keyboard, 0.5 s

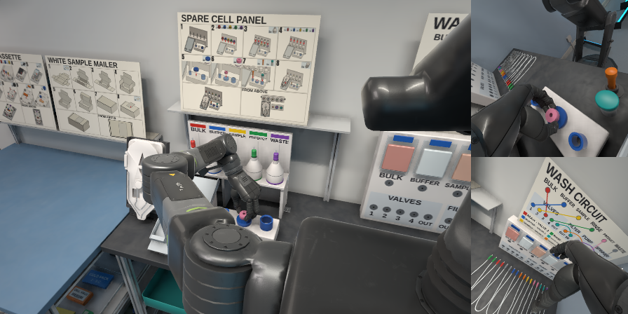R 547 222 508, 0 100 0, 32 0 95, 96, tips 15 -12 123, 21 106 124, 4 106 125, -13 107 122, -28 104 102. L 13 666 719, -2 100 0, -74 -1 67, 22, tips 14 -27 124, 25 -64 125, 6 -64 126, -10 -43 56, -22 -41 51. Base. Camera 1567, -1 53 85, 100 2 0

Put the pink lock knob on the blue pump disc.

L> f2 i1 q34 l1 z8 thumb 1 12 2 index 1 -9 2 middle 0 -10 2
